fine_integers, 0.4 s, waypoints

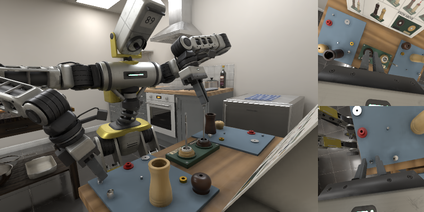R 370 -264 39, -5 42 -91, 99 12 0, 25. L 408 106 187, 40 12 -91, 28 -96 0, 11. Base. Camera 792 -356 284, -81 56 -19, 58 81 -5
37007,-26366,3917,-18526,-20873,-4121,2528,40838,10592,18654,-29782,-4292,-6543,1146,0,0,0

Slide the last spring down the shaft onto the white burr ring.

37067,-26358,3102,-18588,-20832,-4152,828,40793,10614,14401,-29778,-4315,-6550,795,7,2,3
